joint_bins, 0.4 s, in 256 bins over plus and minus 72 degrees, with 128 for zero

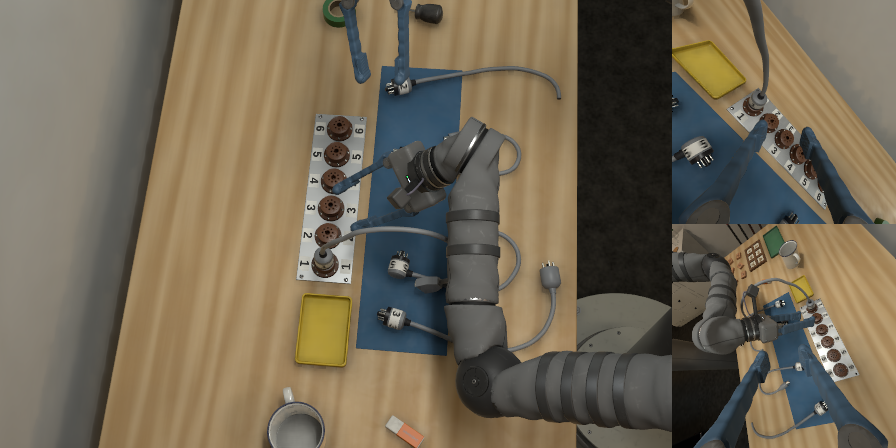R joints 89 15 -69 40 -114 129 -106, 640 -68 288, -30 55 -78, 95 11 -28, 45. L joints 54 14 -68 96 54 -130 163, 637 78 99, 67 32 -67, 69 -62 39, 52. Camera 378 610 1498, 18 -33 -93, -93 -37 -5

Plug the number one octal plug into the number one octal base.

128 128 128 128 128 128 128 93 116 106 165 133 120 98 112 107
